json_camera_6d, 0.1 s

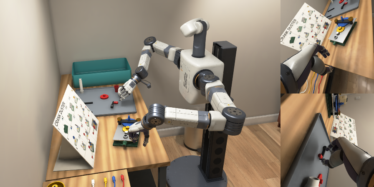R -129 29 1874, -69 61 38, -13 41 -90, 20, tips 15 22 124, 16 71 126, 7 44 74, -10 40 66, -22 39 60. L -1 227 1304, 2 89 46, 78 27 -57, 40, tips 15 -20 124, 23 -75 125, 6 -75 125, -10 -41 65, -22 -39 59. Base. Camera 926, -2 -89 -45
{"right": {"position": [-0.129, 0.029, 1.874], "rotation": [0.710, 0.675, 0.201, -0.133, 0.409, -0.903], "gripper": 0.020, "thumb": [0.015, 0.022, 0.124], "index": [0.016, 0.071, 0.126], "middle": [0.007, 0.044, 0.074], "ring": [-0.010, 0.040, 0.066], "little": [-0.022, 0.039, 0.060]}, "left": {"position": [-0.001, 0.227, 1.304], "rotation": [0.630, -0.365, 0.686, 0.777, 0.273, -0.568], "gripper": 0.040, "thumb": [0.015, -0.020, 0.124], "index": [0.023, -0.075, 0.125], "middle": [0.006, -0.075, 0.125], "ring": [-0.010, -0.041, 0.065], "little": [-0.022, -0.039, 0.059]}, "base": [0.000, 0.000, 0.000]}

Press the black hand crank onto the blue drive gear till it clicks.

{"right": {"position": [-0.129, 0.030, 1.875], "rotation": [0.710, 0.675, 0.199, -0.135, 0.408, -0.903], "gripper": 0.020, "thumb": [0.015, 0.022, 0.125], "index": [0.016, 0.071, 0.126], "middle": [0.006, 0.044, 0.074], "ring": [-0.010, 0.040, 0.066], "little": [-0.022, 0.039, 0.060]}, "left": {"position": [-0.001, 0.227, 1.304], "rotation": [0.630, -0.365, 0.686, 0.776, 0.274, -0.568], "gripper": 0.040, "thumb": [0.015, -0.019, 0.124], "index": [0.023, -0.075, 0.125], "middle": [0.006, -0.075, 0.125], "ring": [-0.010, -0.041, 0.065], "little": [-0.021, -0.039, 0.059]}, "base": [0.000, 0.000, 0.000]}
